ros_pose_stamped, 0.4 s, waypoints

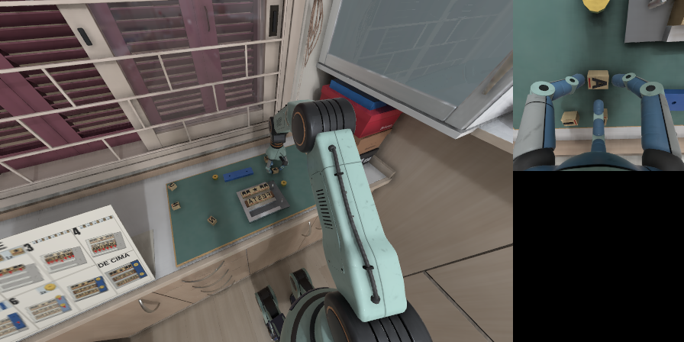R 558 -141 35, 0 0 -100, 53 85 0, 47, tips 0 -32 147, 27 16 146, -27 16 147. Base. Camera 49 179 685, 60 -26 -75, -40 -92 0
pose: {position: {x: 0.5581, y: -0.1415, z: 0.0353}, orientation: {x: 0.277, y: 0.961, z: 0.000, w: 0.000}}
gripper: {position: 0.0469}
thumb: {thumb_x: 0.0000, thumb_y: -0.0317, thumb_z: 0.1469}
index: {index_x: 0.0268, index_y: 0.0156, index_z: 0.1465}
middle: {middle_x: -0.0274, middle_y: 0.0159, middle_z: 0.1465}
base: {forward: 0.0000, left: 0.0000, turn_left: 0.000}

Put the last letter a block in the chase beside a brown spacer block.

pose: {position: {x: 0.5581, y: -0.1415, z: 0.0354}, orientation: {x: 0.277, y: 0.961, z: 0.000, w: 0.000}}
gripper: {position: 0.0332}
thumb: {thumb_x: 0.0000, thumb_y: -0.0240, thumb_z: 0.1470}
index: {index_x: 0.0226, index_y: 0.0128, index_z: 0.1466}
middle: {middle_x: -0.0182, middle_y: 0.0099, middle_z: 0.1466}
